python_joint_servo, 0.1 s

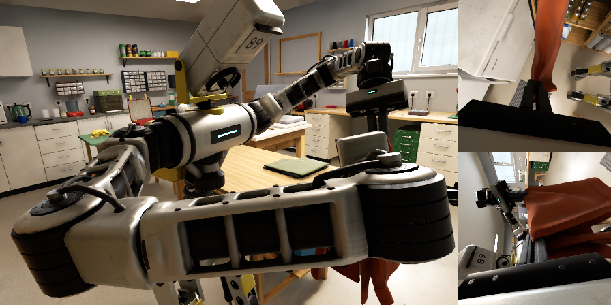R joints 87 47 -78 80 -17 82 -1, 439 -105 404, -37 91 -20, 27 -10 -96, 4. L joints 131 48 -108 108 123 -63 -37, 436 102 401, 23 -47 -85, -97 -1 -26, 6. Torso joints 458. Base. Camera 536 -511 549, -61 74 -27, 78 62 -5
right.servo_j([1.516, 0.827, -1.369, 1.398, -0.290, 1.436, -0.024])
right.gripper.move(0.004)
left.servo_j([2.278, 0.833, -1.886, 1.877, 2.149, -1.106, -0.652])
left.gripper.move(0.006)
torso.move(0.458)
base.move(0.000, 0.000, 0.000)

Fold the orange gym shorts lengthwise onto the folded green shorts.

right.servo_j([1.516, 0.827, -1.368, 1.399, -0.290, 1.434, -0.023])
right.gripper.move(0.001)
left.servo_j([2.280, 0.834, -1.886, 1.879, 2.148, -1.106, -0.649])
base.move(0.038, 0.001, 0.096)
